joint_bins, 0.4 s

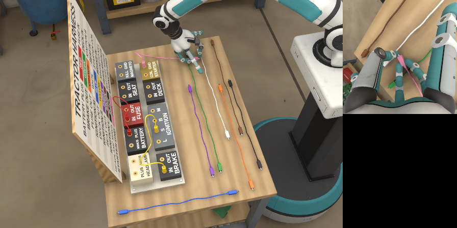R joints 29 57 78 -8 75 -11, 494 -275 21, -49 12 -87, 84 -20 -50, 22, tips 0 -19 147, 109 -35 133, 13 14 146, -12 14 147, -113 -37 129. Torso joints 745. Base. Camera 731 747 1171, -6 -55 -84, -98 18 -5

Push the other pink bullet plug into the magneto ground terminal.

128 127 129 128 129 128 21 128 134 125 126 129 130 126 121 125 130 121 125 130 129 130 128 128 128 128
